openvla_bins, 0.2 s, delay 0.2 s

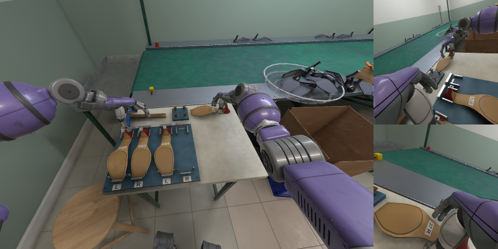R 162 -90 701, -26 61 75, -7 -78 62, 53, tips 15 13 124, 24 81 126, 7 81 125, -10 40 66. L -195 -11 500, 30 73 61, -61 64 -47, 76, tips 15 -1 124, 24 -92 125, 6 -92 125, -10 -40 66. Base. Head 10 50. Camera 510, 0 -64 -77

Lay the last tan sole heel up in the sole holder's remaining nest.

127 129 128 128 128 128 81 128 126 127 127 133 127 128 133 127 128 128 127 128 128 128 128 128 128 202 128 128 128 128 128 128 128 128 128 128 128 128 128 128 128 128 128
